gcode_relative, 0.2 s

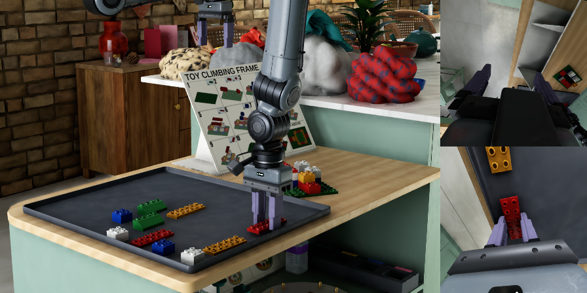R 69 -471 24, 0 0 -100, -2 100 0, 31. L 546 118 326, 0 0 -100, 0 -100 0, 94. Base. Camera -1076 -1389 540, 72 66 -24, 68 -74 0

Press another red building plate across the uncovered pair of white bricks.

T1 G91 G1 X14.1 Y5.8 Z19.9 A0.0 B0.0 C3.0 S20.8
